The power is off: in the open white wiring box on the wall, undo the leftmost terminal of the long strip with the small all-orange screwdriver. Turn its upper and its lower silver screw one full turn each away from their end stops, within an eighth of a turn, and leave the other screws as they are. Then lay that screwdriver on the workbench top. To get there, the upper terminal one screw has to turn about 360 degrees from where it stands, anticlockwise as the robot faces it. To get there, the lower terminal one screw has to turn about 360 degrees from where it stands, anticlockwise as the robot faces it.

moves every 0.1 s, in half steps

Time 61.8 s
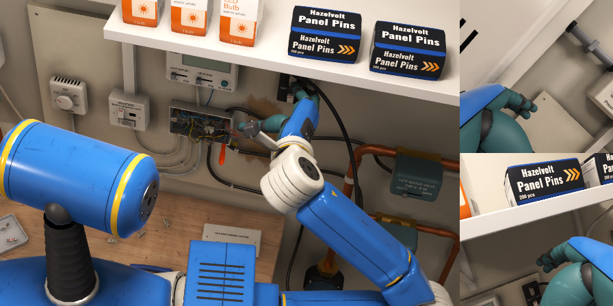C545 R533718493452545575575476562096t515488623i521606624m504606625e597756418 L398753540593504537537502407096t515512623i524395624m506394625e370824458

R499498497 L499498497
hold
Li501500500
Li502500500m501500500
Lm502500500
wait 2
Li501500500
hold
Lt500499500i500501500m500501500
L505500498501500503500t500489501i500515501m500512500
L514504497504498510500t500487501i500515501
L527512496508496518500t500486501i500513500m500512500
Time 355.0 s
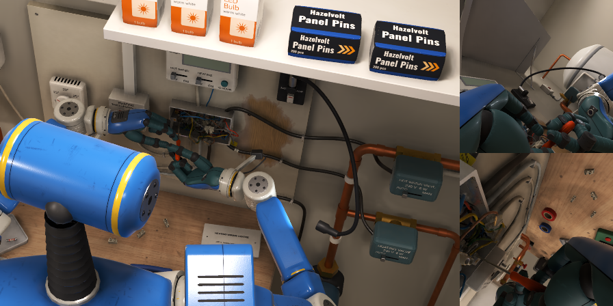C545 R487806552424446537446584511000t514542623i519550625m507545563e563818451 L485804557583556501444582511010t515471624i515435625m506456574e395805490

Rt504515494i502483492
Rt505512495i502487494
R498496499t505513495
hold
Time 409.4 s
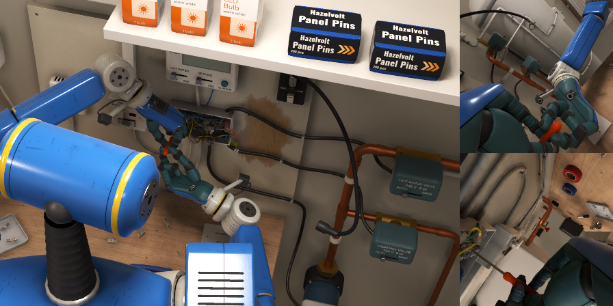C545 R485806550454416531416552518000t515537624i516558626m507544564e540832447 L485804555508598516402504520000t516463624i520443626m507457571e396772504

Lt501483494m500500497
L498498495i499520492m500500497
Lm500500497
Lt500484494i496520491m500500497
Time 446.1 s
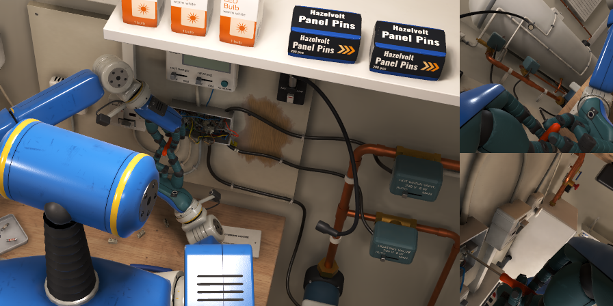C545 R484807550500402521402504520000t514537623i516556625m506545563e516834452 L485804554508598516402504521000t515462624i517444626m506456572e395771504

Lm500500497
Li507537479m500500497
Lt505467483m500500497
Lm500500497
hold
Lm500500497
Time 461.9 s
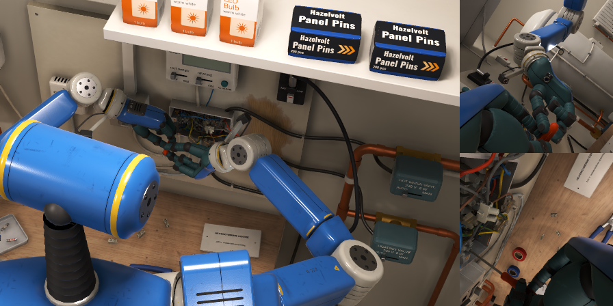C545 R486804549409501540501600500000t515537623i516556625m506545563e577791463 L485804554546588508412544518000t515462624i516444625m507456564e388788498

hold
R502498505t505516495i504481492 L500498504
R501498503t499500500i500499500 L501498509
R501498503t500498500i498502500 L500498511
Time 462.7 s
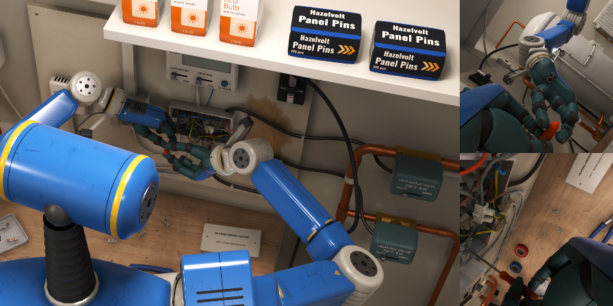C545 R486804548409494540494600501006t515532623i516561625m506545563e577793462 L485803554549587507414547519000t517462624i516444625m507456563e390788499

R499506504507500535500t500499501i499501500m500498504 L496502511497498481500
R499510504508502540500m500497506 L496504511497498480500
R497508503508500540500m500500505 L496502511497498480500
R497508503508500540500m500500504 L496504511496498479500
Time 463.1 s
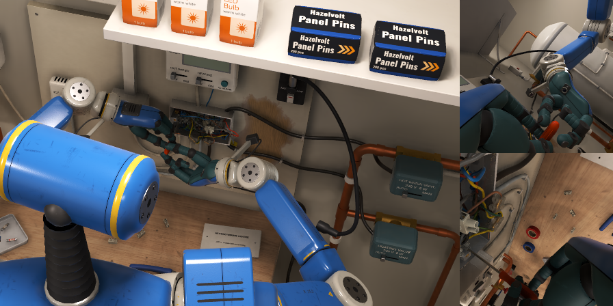C545 R486805549413469539469595506006t515532624i515562625m506543569e573804455 L485803554560580505421558517000t517462624i516444625m507456563e390793496

R497506503510500541500m500500504 L496504511496498479500
R496506505510502541500 L494504510496498479500
R496508505508500540500m500500502 L494502510497498480500
R494508504508500540500m500501502 L496504511495498481500
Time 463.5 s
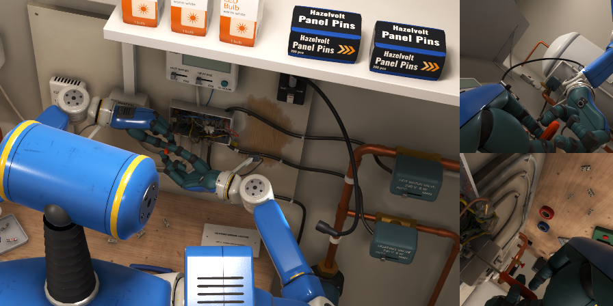C545 R486805549425445537445582512006t515531624i515562625m506543572e563818450 L485803554570571503429569516000t517462624i516444625m507456563e391799494

R495506502507500542500 L496504511495498481500e509516493
R495506502507502542500m500501502 L496504511496498479500
R494506504508502540500 L496502511497498480500
R492504503510500541500 L496504511496498479500
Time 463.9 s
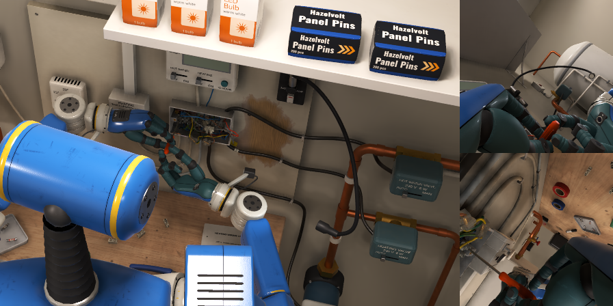C545 R485805549441426534427566516006t515531624i515562625m506544574e549829446 L485803554578563501438577514000t517462624i516444625m507456563e393803491

R492504503508500540500 L496504511496498479500
R494504504508500540500 L498506510496498479500t502467483i507533481m500499499
R494504504508500540500 L498504510496496479500
R494504504508500540500 L498506510495498481500
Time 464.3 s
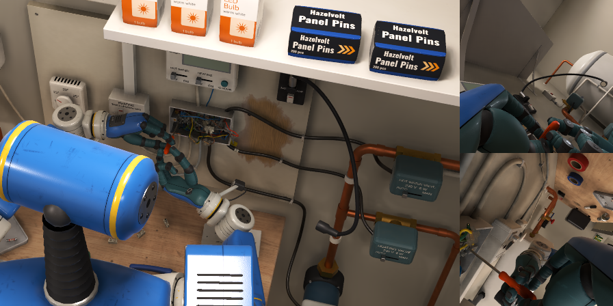C545 R485806549466410528410540519006t515531624i515562625m506544574e535834446 L484804554587550499450586511000t517462624i516444625m507455563e396807489

R491502505508500540500 L498504510495498481500
R493502506507500537500 L498504510497498481500
R494502504506500533500 L498504510496498483500
R497502503506500524500 L500504511496498488500
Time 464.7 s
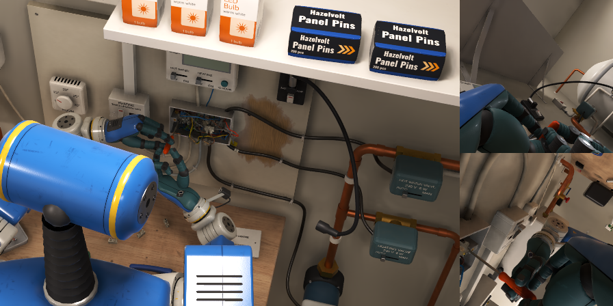C545 R484806549487404524404519521006t515531624i515562625m506544574e523835449 L484804554591541498460591509000t517462624i516444625m507455563e399810487

R499500504504500517500 L501502509497498490500
R501500503501500509500
hold
R501500503
Lt501467483
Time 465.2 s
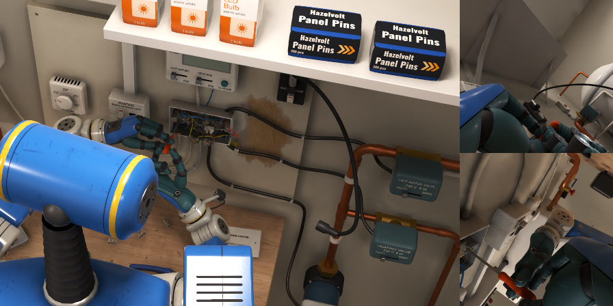C545 R484806549494403523403511521006t515531624i515562625m506544574e519835450 L484804554593537498464593508000t517462624i516444625m507455563e401810487

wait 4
R504500506
hold
hold
hold
Rt500504500i500495500
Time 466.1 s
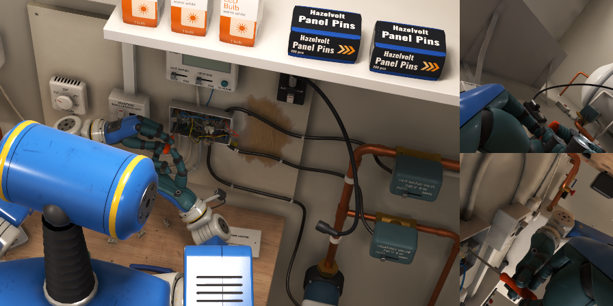C545 R484806549494403523403511521006t515531624i515562625m506544574e519834451 L484804554593537498464593508000t517462624i516444625m507455563e401810487

hold
Ri501495500
R503500503t500503500i501495500
Rt500505499i501494498
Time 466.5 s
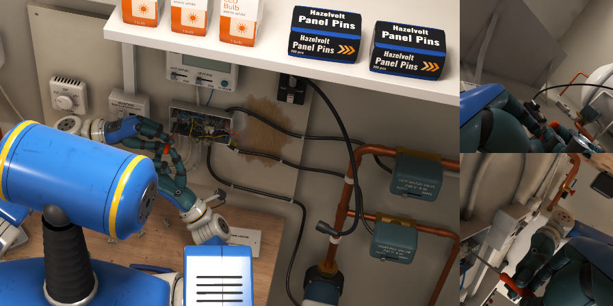C545 R484806549494403523403511521001t515535624i516558626m506544574e519834451 L484804554593537498464593508000t517462624i516444625m507455563e401810487

Rt502518493i503481492m500500497
Rt504529486i506470484
Rt504532484i507468482m500500497
Rt504532484i507467481m500500497
Rm500500497 Lt500467483
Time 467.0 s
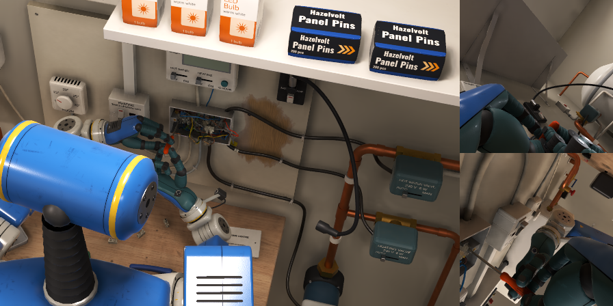C545 R485806549494403523403511521000t516537623i516556625m507544571e519834451 L484804554593537498464593508000t517462624i516444625m507455563e401810487

Rm500500497
Rm500500497
hold
Rm500500497
hold
Rm500500497
hold
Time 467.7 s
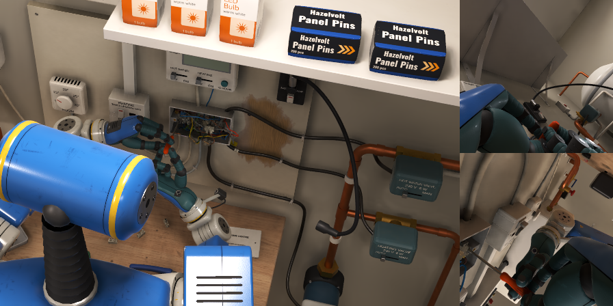C545 R485806549494403523403511521000t516537623i516556625m507544564e519834451 L484804554593537498464593508000t516462624i516444625m507455563e401810487

hold
R502500505m500501498 L501500507t499483493i503518492
L500500504t501500500i500501500
R503500508 L499500502t500502500i500498500
R503500508 L498502499499500502500t500503500i500496500
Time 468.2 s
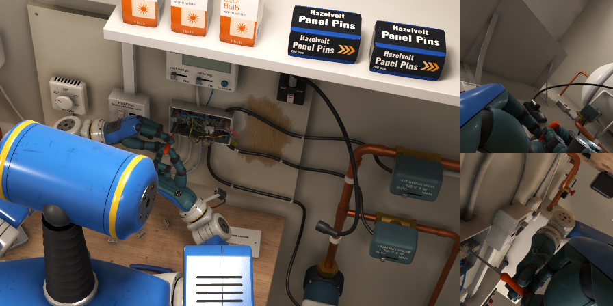C545 R485806549494403523403511520000t515538623i516556625m507545562e519834451 L484804554593537498464593508001t517464624i516442626m507455563e400811486

R503500508499500493500 L501500498501500509500t500503500i500496500
R507500505497500486500 L503496497502500516500
R511498504493502474500e549500492 L504494500507500526500t500502500i500499500
R511498504492502467500 L504494500507500535500
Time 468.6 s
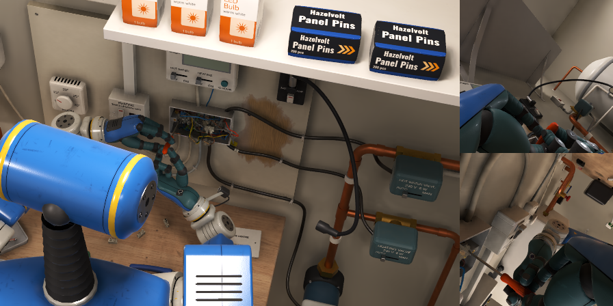C545 R484806550485404524404520520000t514538623i516556625m507545562e523834450 L484804554589545499455589510006t516467624i516438626m507455563e397810487

R513496505490502459500 L504492500507500542500e460458525
R513496505490502459500 L507492499507500542500t500501500m500500502e463452528
R513496505490502459500 L506494500509500542500
R511496504490502459500 L506494500510500541500
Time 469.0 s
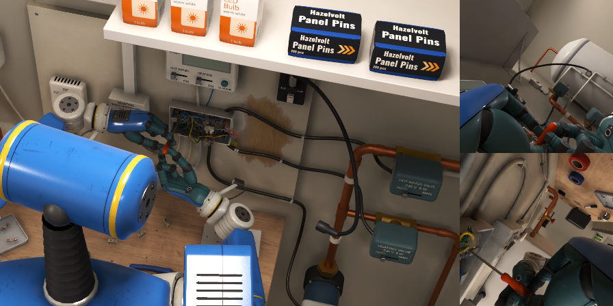C545 R485806550461413529413545518000t514538623i516556625m507545562e537833447 L484804554573568502432572515007t516468624i516438625m507455564e390801492

R511496504492502460500 L506494502508500540500m500500502
R511494504492502460500 L506494500507500542500t499500500m500503504
R510494506492500460500 L507494499509500542500i499500500m500501504
R510492506491500458500 L507496499509500542500
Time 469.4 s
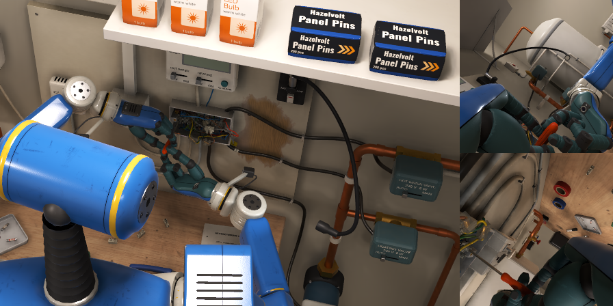C545 R485806549439428533428568515000t514538623i516556625m507545562e551828448 L484804554551586507415549518006t516468624i516438625m507457568e388790498

R509492506491502458500 L507496499508500540500m499500502
R509492506490502459500t506531484 L508496501508500540500m499500502
R509494506493502465500 L506496500507500537500
R508492507494502467500 L506498500506500533500m500500502e520444519
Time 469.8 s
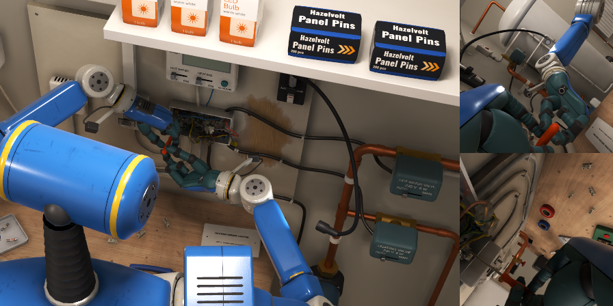C545 R485805549424446537446583511000t515538623i516556625m507545562e564817451 L485804554530595512406527520006t516468624i515438626m506457570e391779502

R506492507495502474500 L504498500505500526500m500500502
R504494506497502481500 L502498501503500519500m500500502
R503498508 L499500502503500510500m500500502
R503498508500502496500 Lm500500502
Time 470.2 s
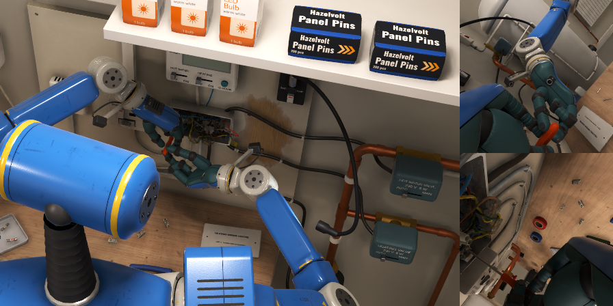C545 R486805549417459539459591508000t515538623i516556625m507545562e570810453 L485803554514598515403511521006t516468624i515438626m506457572e393773504

Lm500500502
hold
hold
L502500501t500495500i501505500
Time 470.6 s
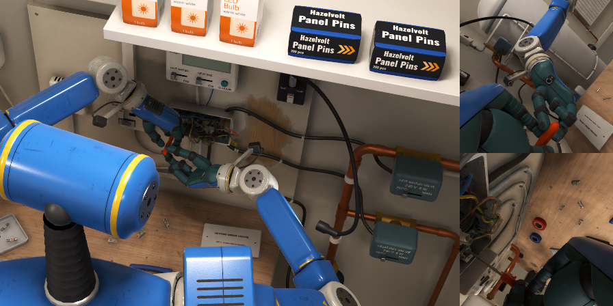C545 R486805549417460539460591508000t515538623i516556625m507545562e570810453 L485803554514598515403510521006t516468624i515438626m506457574e393773504

L503500499
Li501506500
Lt499501500i500506500
Lt501493498i501507498
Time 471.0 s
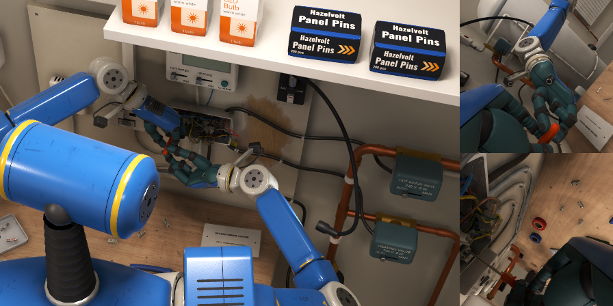C545 R486805549417460539460591508000t515538623i516556625m507545562e570810453 L485803554514598515403511521001t515466625i516443627m506457574e393773504

Rt506531485 Lt502479492i503519491m500500497
L499500502t504467485i506530483
Lt504466483i507532481m500500497
Lt505466483m500500497
Lm500500497
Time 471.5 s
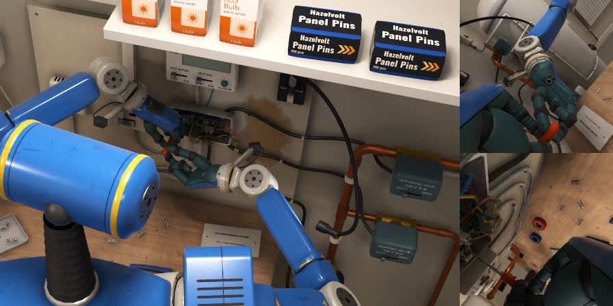C545 R486805549417460539460591508000t515538623i516556625m507545562e570810453 L485804554514598515403510521000t515463624i516445625m506456570e393773504

Lm500500497
Lm500500497
hold
R501498507t503517494i503482493 L499498502m500500497
R500498506t500501500i500499500 L500498504
R500498504t500498500i500502500 L500498506m500500497
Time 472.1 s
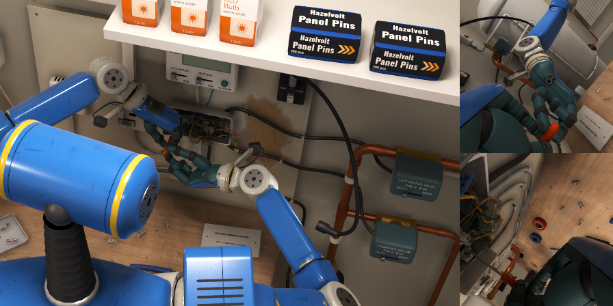C545 R486805549417460539460591508000t514537624i516557626m507545562e570810453 L485804554514598515403510521000t516463624i516445625m506456565e394773504

R499498502t501496500i500504500 L501498507
R498498499501500503500i500503499 L501500509500500496500
R496500499503500510500t501497500 L497500507498498488500t503466483m500499499
R496502500504500521500 L493500508496498479500
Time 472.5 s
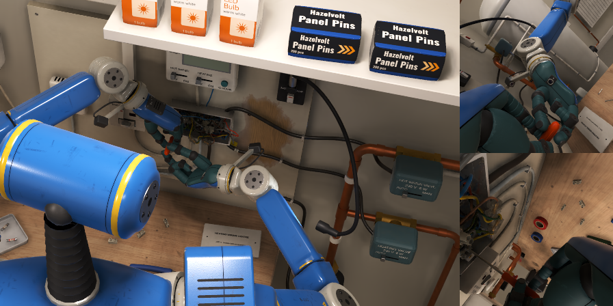C545 R486805549418458539458590509005t515533624i516561625m507545562e569811452 L486804554517598514403513521000t517463624i516445625m506456563e394774504

R495506502507500531500 L490500509494498467500
R493506501507500537500 L488502508492500460500
R493506501508500540500 L488502508493500458500
R493504501508500540500 L488502508493500458500
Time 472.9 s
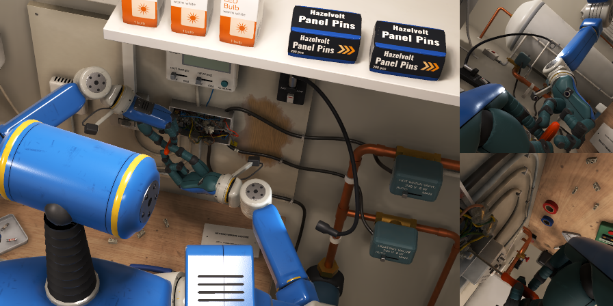C545 R486805549430438536438578513006t515532624i516561625m507545562e559822448 L485804554539592509409536520000t517463624i516445625m506455563e390784500

R495504502510500541500 L491502507493498458500
R495504502508500540500m500500502 L493504508493498458500
R493504501508500540500i500501500m500499507 L493504508490498459500
R493504501508500540500m500499505 L493504508490500459500
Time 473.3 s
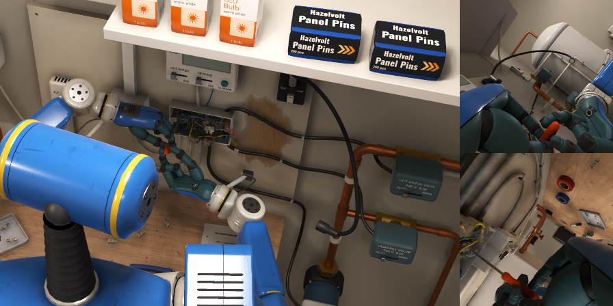C545 R485806549449420532420557517006t515532624i516562625m507545565e544831447 L485804554562578504422560517000t517463624i516445625m506455563e389795495

R493504501508500540500t500499501m500499507 L493504508491500458500
R492502503508500540500m499501504 L494506509493498458500
R494500504508500540500 L493506508493498458500
R493500501508500538500m500500502 L495506507492498460500
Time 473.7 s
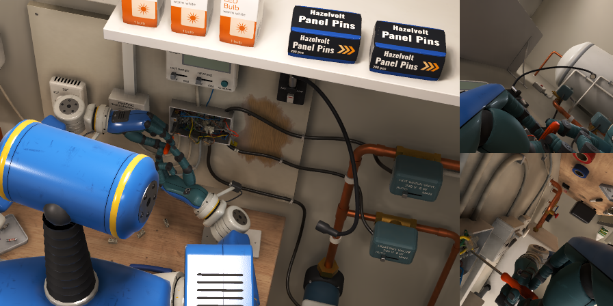C545 R485806549473408527408533519007t515531625i516562625m506545571e530834448 L484804554581559500441580513000t517463624i516445625m506455563e394805490

R495502502507502535500m500500502 L497506507493498463500e530528484
R495500502506500528500 L500506506495498470500
R497500503504500521500m500500502 L498504506496498477500
R499498502501500513500 L500502506497498486500
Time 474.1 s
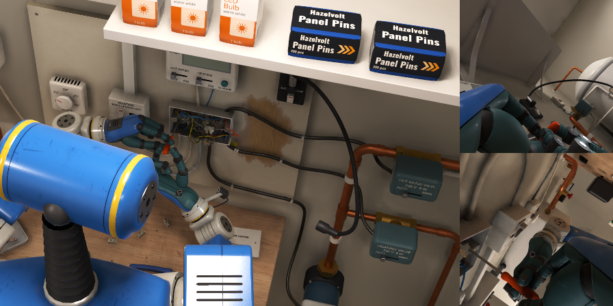C545 R485806549490403523403515520007t515531625i516562625m506544573e521834451 L484804554590543499458590510000t517463624i516445625m506455563e398810487

Rm500499501
Lt502467483i507532481
Ri499500501
hold
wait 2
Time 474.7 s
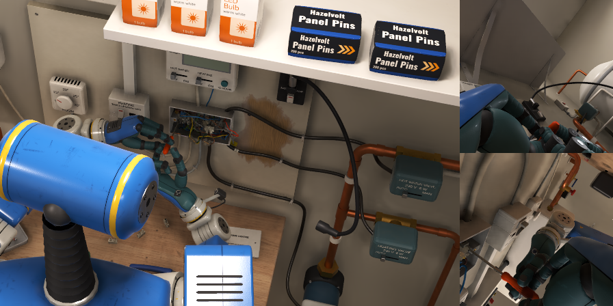C545 R485806549494403523403511521007t515531625i515562626m506543574e520834451 L484804554592539498462592509000t517463624i516445625m506455563e399810487

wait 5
Rt500506500i501493500
hold
R500500500t500506500i501492500 Lt501467483
Rt500506500i500497499
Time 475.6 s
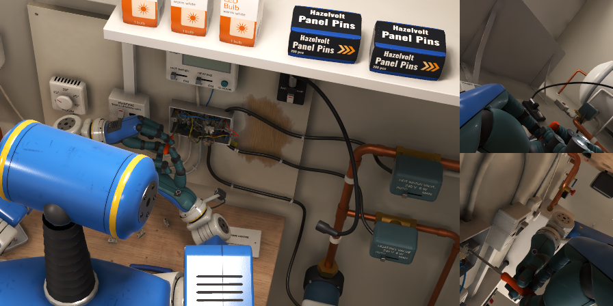C545 R485806549494403523403511521000t515535625i516558627m506543574e520834451 L484804554592539498462592509000t517463624i516445625m506455563e399810487

Rt501513495i503484494m500500499
R502498501t503526488i506472486m500500497
Rt505536480i508464478
Ri507466479m500500497
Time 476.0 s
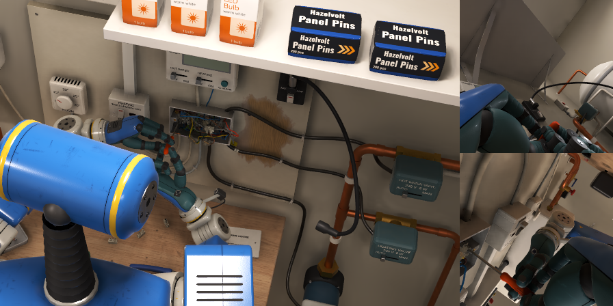C545 R485806549494403523403511521000t516537624i516556626m506544571e520834451 L484804554592539498462592509000t517463624i516444625m506455563e399810487

Rt504535482m500500497
Rt504533483m500500497
Rt504533483m500500497
hold
Rm500500497
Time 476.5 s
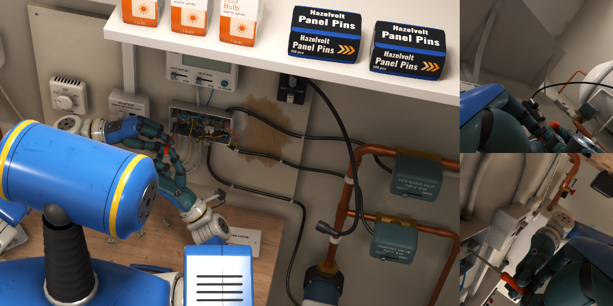C545 R485806549494403523403511520000t516537624i516556626m506544567e520834450 L484804554592539498462592509000t517463624i516444625m506455563e399810487

hold
Rm500500497
Lt500475489i505526487
R501500503 L499500504t500491497i502509497
R503500503m500501498 Lt500501500i500499500
R502498505 L498498499498500499500t500503500i499497500
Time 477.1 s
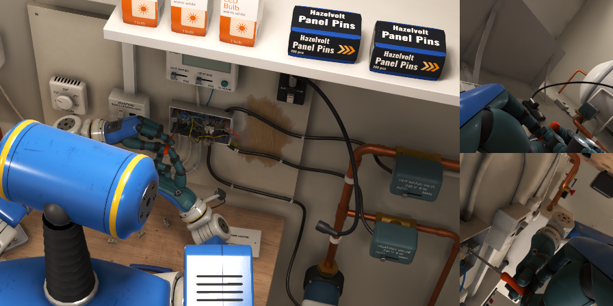C545 R485806549494403523403511520000t515537624i516556626m506544564e520834451 L484804554592539499462592509000t517464624i517443626m506455563e399811487

R502498505 L499498497499500502500t500504500i499496500
R504498506499500493500 L499498497501500507500
R507498505498500484500 L501496498504500517500t500502500
R509498504494502472500 L504494500506500528500
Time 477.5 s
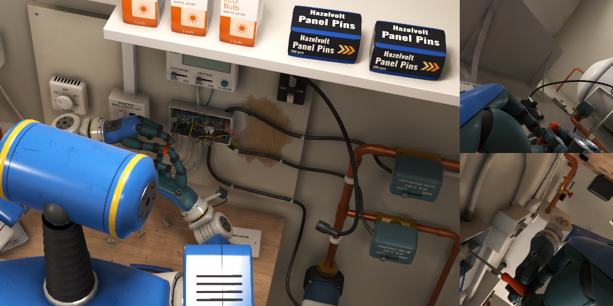C545 R484806550491403523403514520000t514538624i516556626m506545563e522834451 L484804554591541499459591509005t517467624i516440626m506455563e397810487

R512498503493502465500e564498487 L506494500507500537500t500501500
R512498503490502459500e574494489 L506492500508500540500
R512496503490500459500e576488494 L507492499508500540500m500500501
R512494503490502459500e575482496 L507492499509500542500t499500500i499499499m500501505
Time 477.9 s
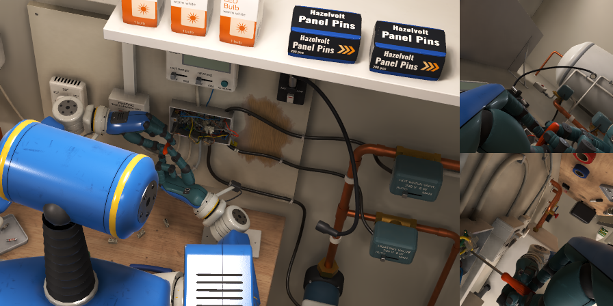C545 R485806550469409527409536519000t514538624i516556626m506545563e534834448 L484804554579561501439578513006t517468624i516439626m506455563e391803491

R512494503490502459500e576476498 L505494498509500542500m500501504
R509494504491502458500 L504494500507500542500i500499500m500501507
R509494504491500458500 L506494500508500540500m500500504
R509494504491500458500 L509494499508500540500m500499504
